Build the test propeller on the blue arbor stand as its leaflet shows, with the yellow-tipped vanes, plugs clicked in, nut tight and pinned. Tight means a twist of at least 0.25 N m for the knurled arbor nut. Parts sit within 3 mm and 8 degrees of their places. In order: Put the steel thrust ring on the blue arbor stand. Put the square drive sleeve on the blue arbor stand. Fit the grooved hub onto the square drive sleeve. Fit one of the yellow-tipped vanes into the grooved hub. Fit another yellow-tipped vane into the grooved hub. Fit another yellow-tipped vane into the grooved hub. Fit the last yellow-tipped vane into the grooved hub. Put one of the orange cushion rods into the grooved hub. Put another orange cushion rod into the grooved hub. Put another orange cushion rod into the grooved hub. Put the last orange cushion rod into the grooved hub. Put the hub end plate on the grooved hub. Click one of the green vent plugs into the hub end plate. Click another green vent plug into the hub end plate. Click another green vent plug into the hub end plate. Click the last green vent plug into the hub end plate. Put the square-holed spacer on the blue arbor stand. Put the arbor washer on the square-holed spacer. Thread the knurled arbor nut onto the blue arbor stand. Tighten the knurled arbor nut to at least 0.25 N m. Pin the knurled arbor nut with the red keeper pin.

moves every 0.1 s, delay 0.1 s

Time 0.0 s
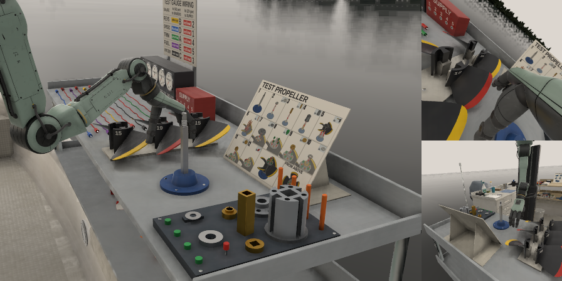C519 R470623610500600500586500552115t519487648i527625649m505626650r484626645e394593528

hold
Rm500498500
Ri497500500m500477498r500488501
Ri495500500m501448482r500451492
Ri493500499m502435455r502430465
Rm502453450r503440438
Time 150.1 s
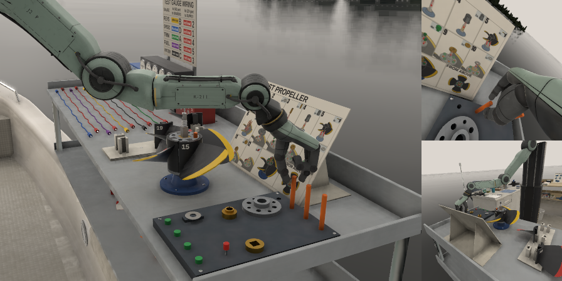C519 R558620523500600500598500520011t520535648i521578650m508553589r487548579e443555515

Ri500495500
Rt500503500i501495500
Rt500503500i501495500
Rt500503500i501495500
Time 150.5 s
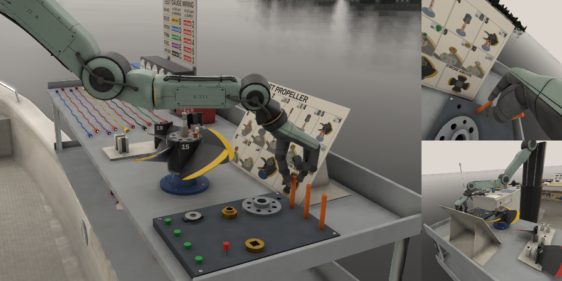C519 R558620523500600500598500520004t520539648i521571650m508553589r487548579e443555515

Rt499503500i500495500
Rt500501500i500498499
Rt501505499i501494498m500500499r500501499
Rt502510497i502490496m500500496r500500496
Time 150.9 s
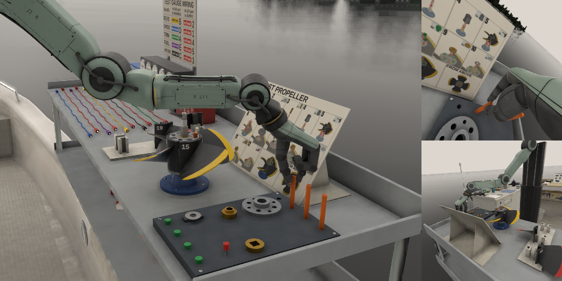C519 R558620523500600500598500520001t519540649i522568650m508553589r487548579e443555515

Rt501512496i502488496
Rt501513496i502488496m500500496r500500496
R500496500m500500496r500500497
R500490500m500500496r500500497
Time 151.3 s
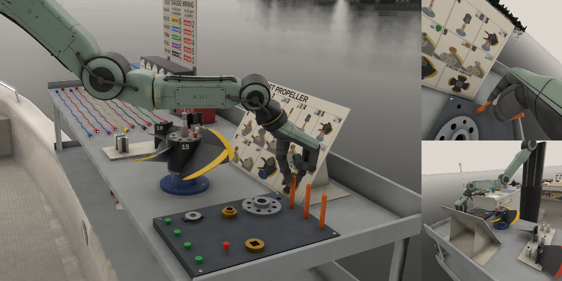C519 R558620523500600500598500520000t519542648i522567650m508553585r487548575e443555515

R500483500m500500496r500501497
R499477500m500500496r500501497
R496472502
R492468504m500500497r500501497
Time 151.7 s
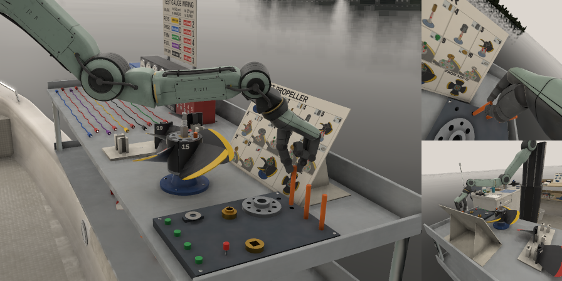C519 R558611523501600500598499520000t519542648i522567650m508553579r487549571e443555515

R482470509
R472474515t503512497m500501498r500501498
R464478518m500501498r500502498
R460477520
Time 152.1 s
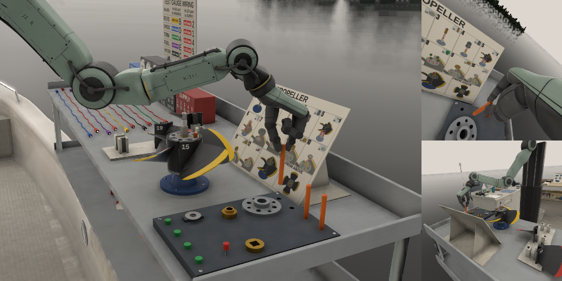C519 R549599527501600500598499520000t519542648i522567650m508553577r487550568e437561517

R458477522
R458478522500500502500
R458479522
R458480522
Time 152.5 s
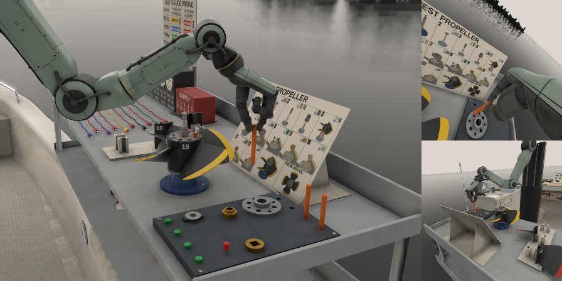C519 R530589536501600500598499519000t520542648i522568650m508554576r487552567e425569521

R457481522
R456483523
R455486523
R455487523
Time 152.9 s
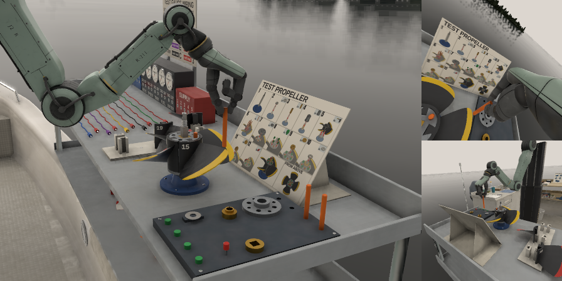C519 R511580546501600500598499519000t520542648i522568650m508554576r487552567e415574524

R455488523
R455489524
R457494522
R464503519
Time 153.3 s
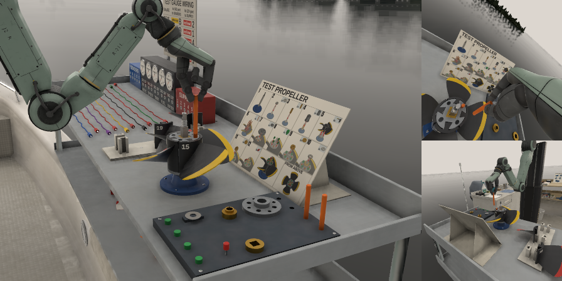C519 R491575556501600500598499519000t520542649i522568650m508554576r487552567e405578527

R475511513
R488514507
R497511502
R500507500
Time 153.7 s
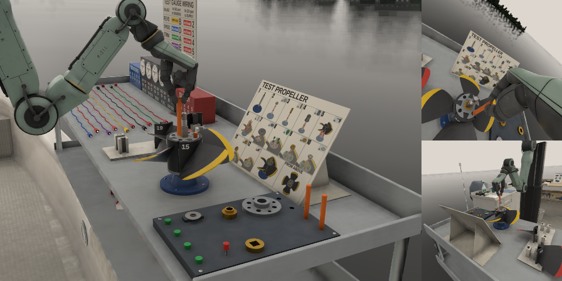C519 R482579561500600500598500519000t520542649i522568650m508554576r487552567e395580527

hold
hold
hold
hold
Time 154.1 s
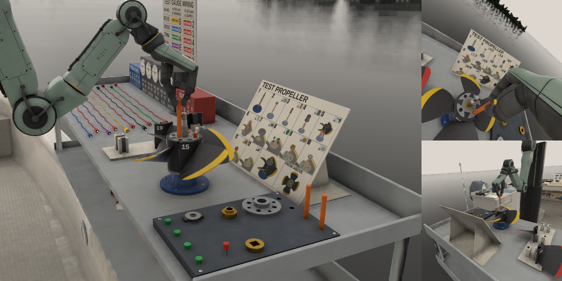C519 R482580561500600500598500520000t520542649i522568650m508554576r487552567e394581527

R502501500
R504503500
R503506501
R500507501
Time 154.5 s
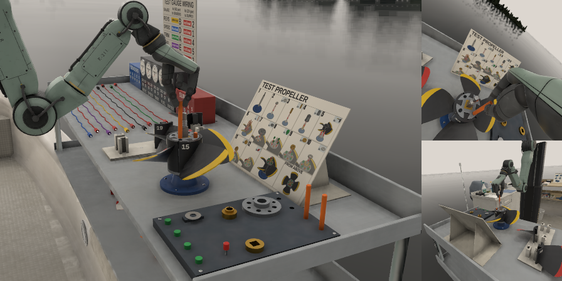C519 R483581561500600500598500520000t520542649i522568650m508554576r487552567e395581527

R498506500500500499500
R498505499501500498500
hold
R500501499
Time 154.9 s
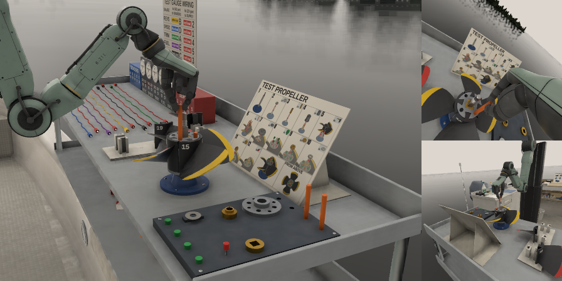C519 R483584561501600501598499520000t520542649i522568650m508554576r487552567e392581526

hold
hold
hold
hold
R499505500
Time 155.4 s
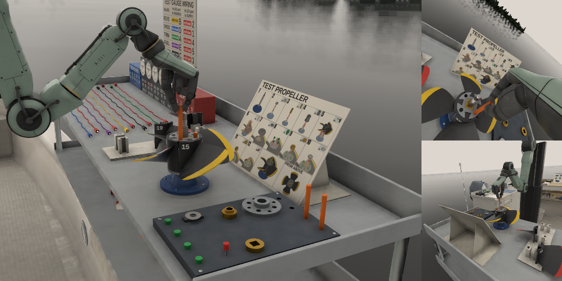C519 R483584561501600501598499520000t520542649i522568650m508554576r487552567e391582526

R499512500
R500521500
R500527500
R500530500t503512496
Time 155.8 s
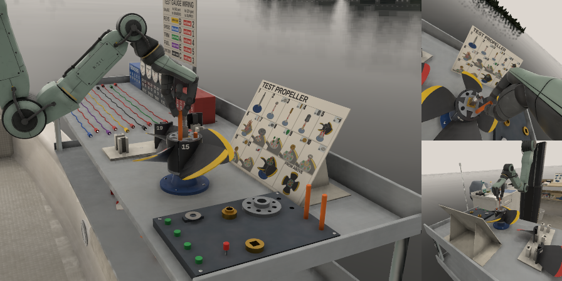C519 R483589561501600501598499520000t520542649i522568650m508554576r487552567e388582524

R500530500
R500523500
R499514500
R500507500
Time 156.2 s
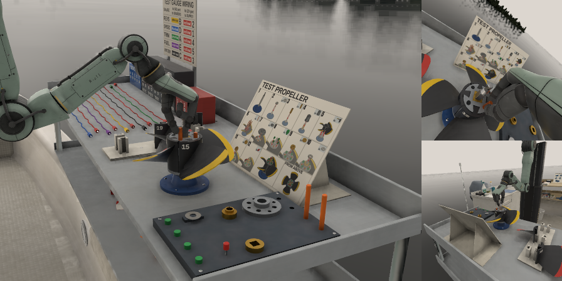C519 R483602561501600501598499520000t520542648i522568650m508554576r487552567e382583522

R500502500
hold
hold
Rt502509497i501491497
Rt501503499i500497499
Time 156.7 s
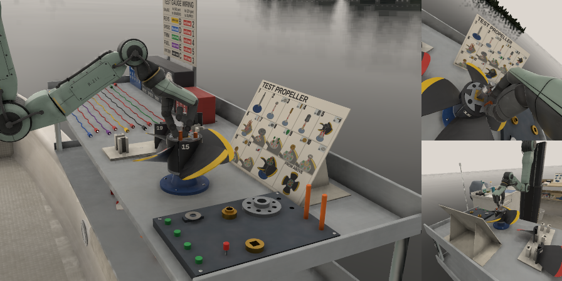C519 R483603561501600501598499520000t520542648i522568650m508554576r487552567e381583522

Rt500499500i500501500
hold
Rt500499500i500501500
hold
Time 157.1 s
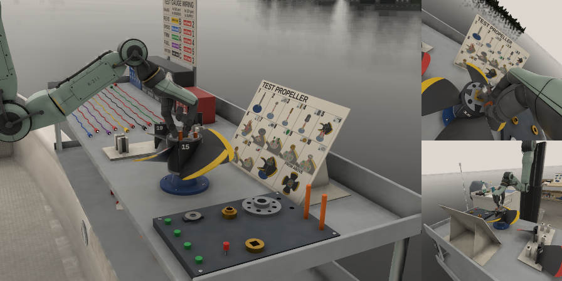C519 R483603561501600501598498520002t520541648i522569650m508554576r487552567e381583522

Rt500497500i500503500
Rt500493500i499508500m500499503r500498504
Rt500494500m500499505r500497507
Rt500497500m500499509r500497509
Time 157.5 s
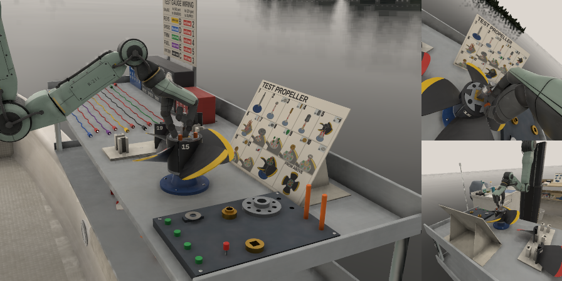C519 R483603561501600501598498520007t520538648i522572650m508554576r487552568e381583522

Rm500499508r500499507
Rm499500505r500500505
Rm499500503r500500503
Rm500500503
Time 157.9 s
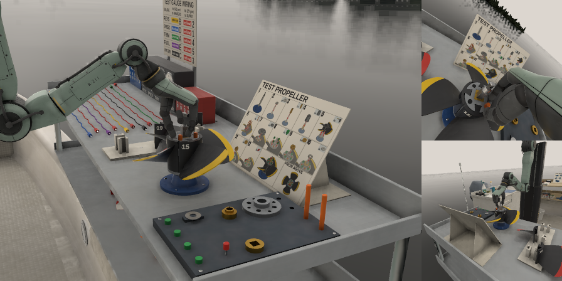C519 R483603561501600501598498520012t520534648i521578650m508552586r487549577e381583522

R500498500m500500503r500500501
R500493500r500500501
R500485500m500501501
R500473500
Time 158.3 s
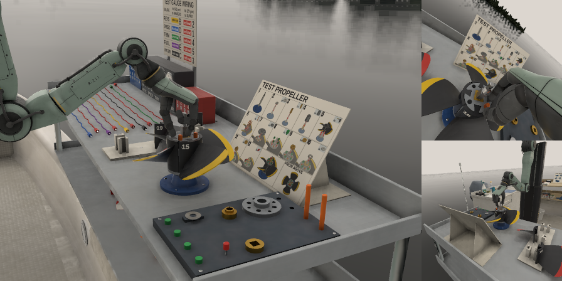C519 R483602561501600501598498520012t520534648i521578650m508552589r487549579e381583522

R501463500m500500501
R503458499499500500500
R508460495498499500500
R522478486496496499500
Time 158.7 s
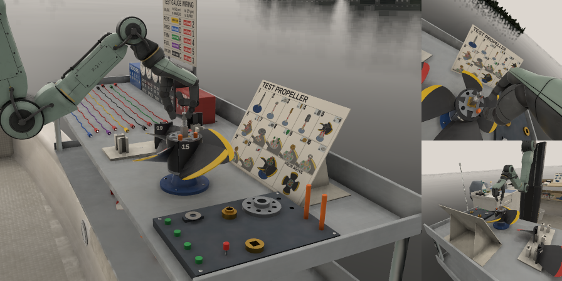C519 R483587561502600500598498519012t520534648i521578650m508552590r487549580e389582525

R537498478493493498500
R544510474492492497500
R545514473493492496500
R544516472493492496500
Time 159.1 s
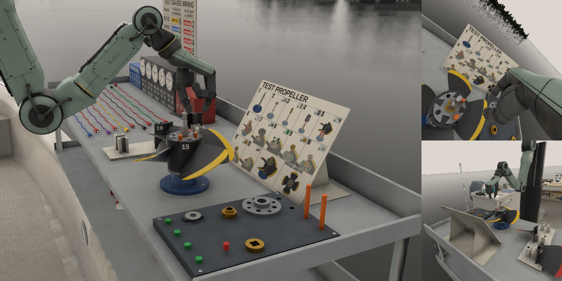C519 R497584552505600492596497528012t520534648i521578650m508552590r487549580e401579526

R544515473492492495500
R543515473492492495500
R543516473493492495500
R544516472493493494500
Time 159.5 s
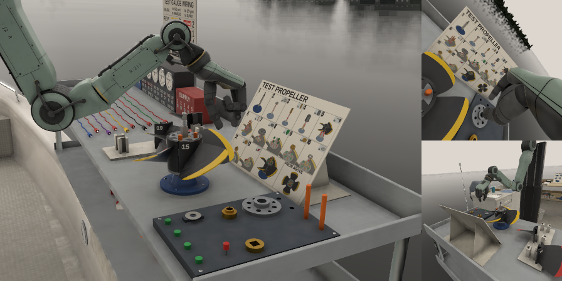C519 R517590540512598482591497540012t520534648i521578650m508552590r487549580e410576523

R544515472493493494500
R543515473493492494500
R543516473493492493500
R543516473493492493500
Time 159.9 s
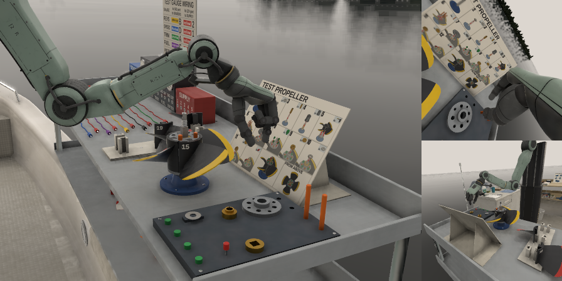C519 R537597527521594474586495551012t520534648i521578650m508552590r487549580e420572520

R543516473494492493500
R541517473494492494500
R538519475494493494500
R527525483496495495500
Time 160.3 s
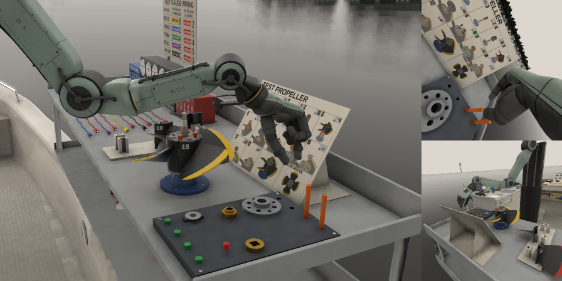C519 R556604515531589468579494561012t520534648i521578650m508552590r487549580e432565515

R513531491498497497500
R504528497
R501520500
R499513501
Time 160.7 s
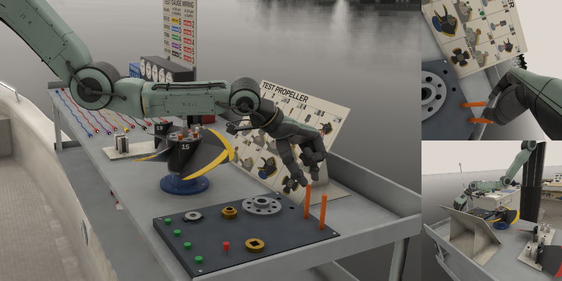C519 R564615510536587466575494566012t520534648i521578650m508552590r487549580e437560513

R499509501
R500506501
hold
hold
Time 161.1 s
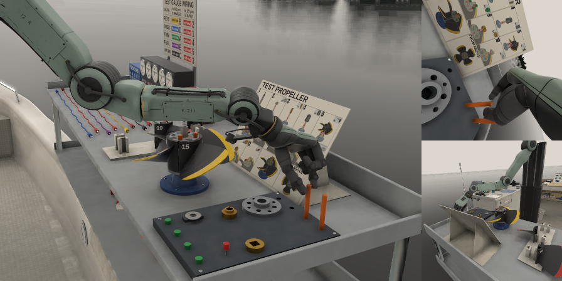C519 R564620510537587466575494566012t520534648i521578650m508552590r487549580e438560513

R499500500
hold
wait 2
Rt500502500i500496500
Rt499504500i500494500
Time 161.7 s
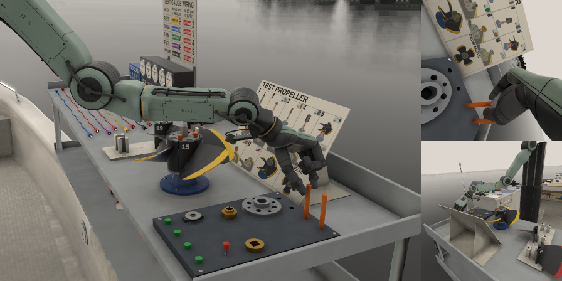C519 R564620510537587466575493566012t520534648i521578650m508552590r487549580e437560513

Ri500494500
Rt500504500i501493499
Rt500504500i501494500
Rt500504500i500494500
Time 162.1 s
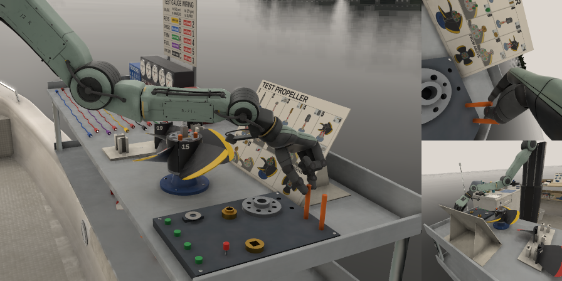C519 R564620510537587466575493566004t519538648i521571650m508552590r487549580e437560513

Rt500501500i500497500
Rt501503499i501496498m500500499r500500499
Rt501509497i501492496m500500496r500500496
Rt502513496i502489495
